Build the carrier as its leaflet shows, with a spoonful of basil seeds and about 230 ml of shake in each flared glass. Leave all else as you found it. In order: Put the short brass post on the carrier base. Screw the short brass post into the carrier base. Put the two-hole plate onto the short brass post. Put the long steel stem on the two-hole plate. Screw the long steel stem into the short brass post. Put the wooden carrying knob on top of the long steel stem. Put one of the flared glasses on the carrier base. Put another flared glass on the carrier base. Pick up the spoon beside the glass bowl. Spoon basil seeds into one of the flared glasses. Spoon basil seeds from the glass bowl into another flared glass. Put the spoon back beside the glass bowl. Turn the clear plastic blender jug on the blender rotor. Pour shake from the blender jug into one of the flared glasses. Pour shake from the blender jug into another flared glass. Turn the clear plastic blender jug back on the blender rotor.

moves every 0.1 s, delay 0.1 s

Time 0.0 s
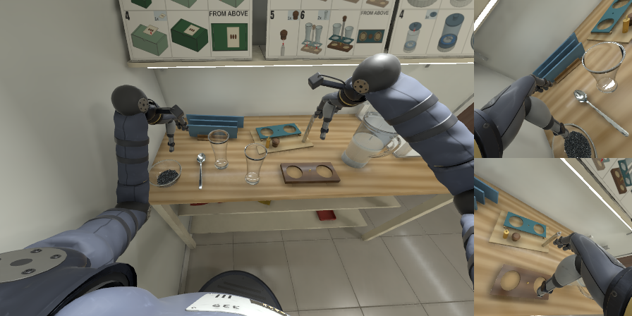C547 R574576360500600500519500598096t515488623i521606624m504606625r487607622l472604602e619561281 L450592361500600500480500402096t515512623i521394624m504394625r487393622l472396602e428609298 E511548

hold
R500498500 L500498500
R500495500e500495500 L500495500e500495500
R500490500e500490500 L500490500e500490499
R500485499e500485500 L500485499e500485499
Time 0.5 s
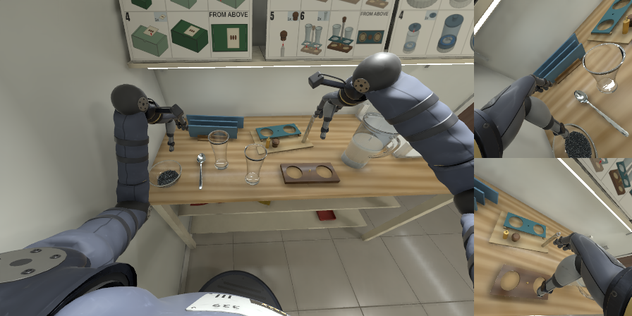C547 R574576360500600500519500598096t515488623i521606624m504606625r487607622l472604602e619561281 L450592361500600500480499402096t515512623i521394624m504394625r487393622l472396602e428609298 E511548

R500481499e500481500 L500481499e500481500
R500477500e500478500 L500477500e500478502
R500474500e500477501 L500474500e500476503
R500475500e500477501 L500475500e500477502
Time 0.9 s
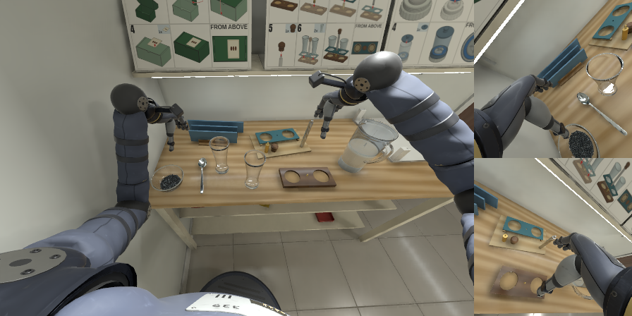C547 R574574359500600500519500598096t515488623i521606624m504606625r487607622l472604602e619561282 L450591361500600500480499402096t515512623i521394624m504394625r487393622l472396602e428608299 E511548

R500478500e500478500 L500478500e500479500
R500480500e500479500 L500480500e500480499
R500479500e500479500 L500479500e500479500
R500479500e500479500 L500479500e500479500
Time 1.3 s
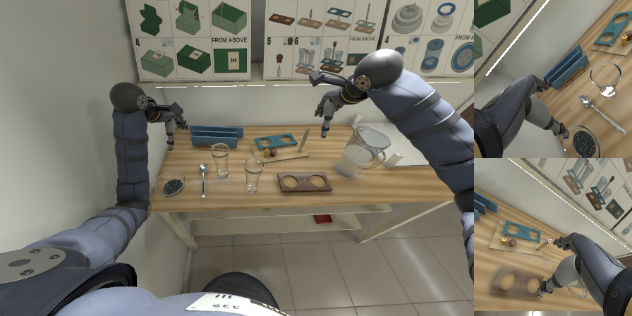C547 R574574360500600500519500598096t515488623i521606624m504606625r487607622l472604602e619562282 L450591361500600500480500402096t515512623i521394624m504394625r487393622l472396602e428609299 E511548

R500478500e500479500 L500478500e500479500
R500479500e500479500 L500479499e500479499
R500479499e500479500 L500479499e500479499
R500479499e500479500 L500478500e500479500
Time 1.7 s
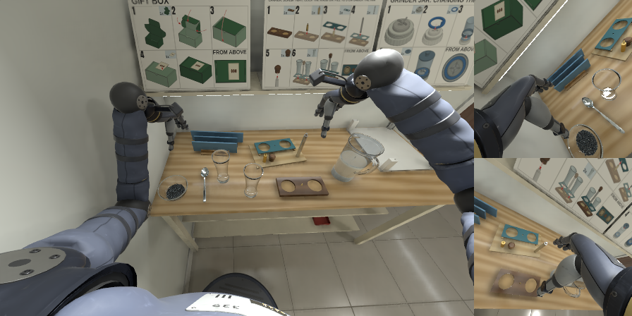C547 R574574360500600500519500598096t515488623i521606624m504606625r487607622l472604602e619561282 L450591361500600500480500402096t515512623i521394624m504394625r487393622l472396602e428608299 E511548

R500478500e500478500 L500478500e500478501
R500480500e500479500 L500480500e500480500
R500480500e500480500 L500480500e500480500
R500479500e500480500 L500480500e500480500
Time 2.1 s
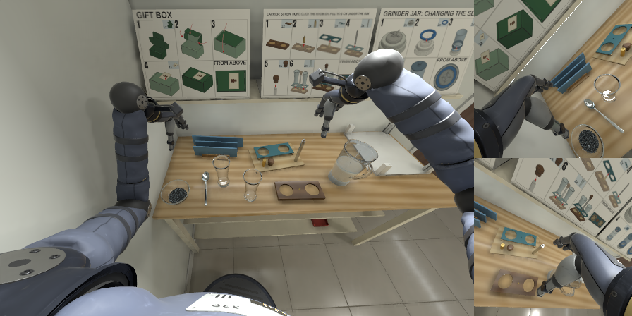C547 R574574359500600500519500598096t515488623i521606624m504606625r487607622l472604602e619561282 L450590361500600500480499402096t515512623i521394624m504394625r487393622l472396602e428608299 E511548

R500479500e500480500 L500480500e500480500
R500481500e500480500 L500480500e500480499
R500479500e500479500 L500479500e500479499
R500479499e500479500 L500479499e500479499
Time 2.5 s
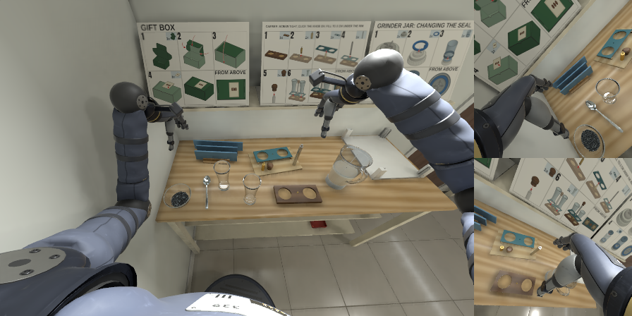C547 R574574360500600500519500598096t515488623i521606624m504606625r487607622l472604602e619561282 L450591361500600500480500402096t515512623i521394624m504394625r487393622l472396602e428608299 E511548

R500478499e500479500 L500478499e500479500
R500480500e500479500 L500479500e500479500
R500483500e501481499 L500483500e499481497
R500489500e501486499 L500489500e499486496
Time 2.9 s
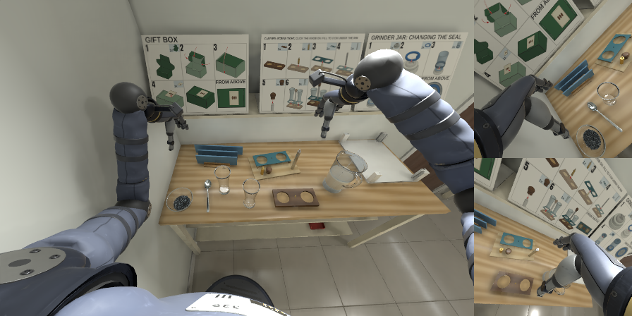C547 R574575360500600500519500598096t515488623i521606624m504606625r487607622l472604602e619562282 L450592361500600500480500402096t515512623i521394624m504394625r487393622l472396602e428610298 E511548

R500494500e501492499 L500494500e500493497
hold
hold
hold
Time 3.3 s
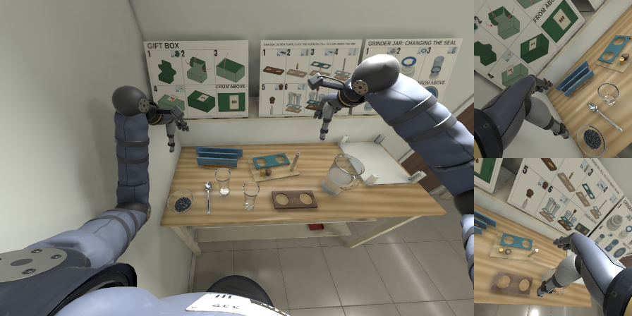C547 R574576360500600500519500598096t515488623i521606624m504606625r487607622l472604602e619562281 L450593361500600500480500402096t515512623i521394624m504394625r487393622l472396602e428609297 E511548

hold
hold
B500500497
B500500489
B500500476
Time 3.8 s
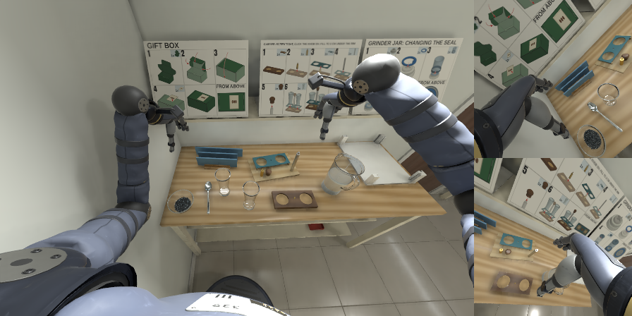C547 R574576360500600500519500598096t515488623i521606624m504606625r487607622l472604602e620561281 L451592361500600500480500402096t515512623i521394624m504394625r487393622l472396602e429609298 E511548

R502500499 L502499500 B500500462
B500500450
R504500498 B500500440
L502499499 B500500432
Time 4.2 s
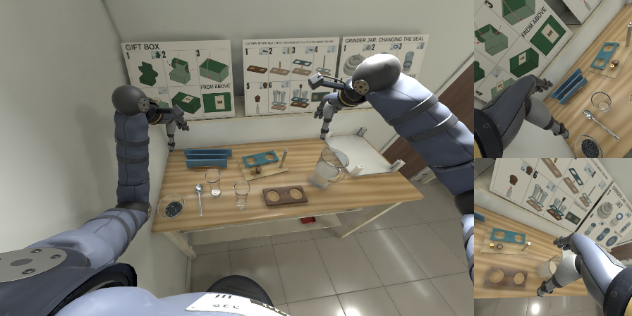C547 R574576359500600500519500598096t515488623i521606624m504606625r487607622l472604602e621561278 L451592361500600500480500402096t515512623i521394624m504394625r487393622l472396602e430609299 E511548

R501499499 B500500427
L501500500 B500500425
B500500425
B500500427
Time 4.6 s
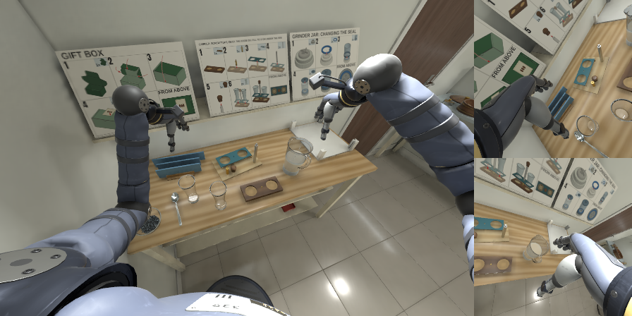C547 R574576359500600500519500598096t515488623i521606624m504606625r487607622l472604602e621561278 L451592361500600499480499402096t515512623i521394624m504394625r487393622l472396602e430609300 E511548

L500499499 B500500432
B500500440
B500500449
L497500499 B500500461
